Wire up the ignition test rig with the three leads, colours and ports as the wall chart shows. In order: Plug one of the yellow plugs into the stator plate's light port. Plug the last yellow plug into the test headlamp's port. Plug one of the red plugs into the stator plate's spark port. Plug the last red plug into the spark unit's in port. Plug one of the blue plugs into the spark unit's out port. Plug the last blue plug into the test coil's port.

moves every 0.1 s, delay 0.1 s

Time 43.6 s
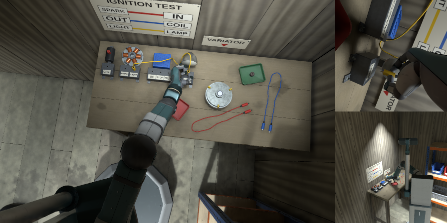C579 R521783349579545542455496589000t517537606i519557607m507545563e476683256

hold
R501504500502502504500
R502508500503503508500
R502507500502503506500
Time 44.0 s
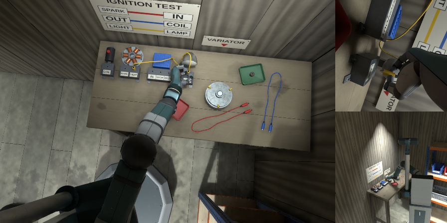C579 R521783349578546541456494590000t517536606i519557607m507545563e476684256

R500504500501501502500
R499504499
R500504500
R500503500
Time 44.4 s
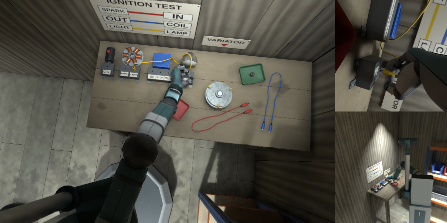C579 R521786349577550541459490590000t517536606i519557607m507545563e476686257

R499502499
hold
R499501499
R499502499
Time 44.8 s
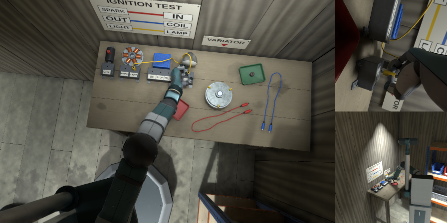C579 R521787349577549541458490590000t516536606i519557607m507545563e476686257

R499503499
hold
hold
hold
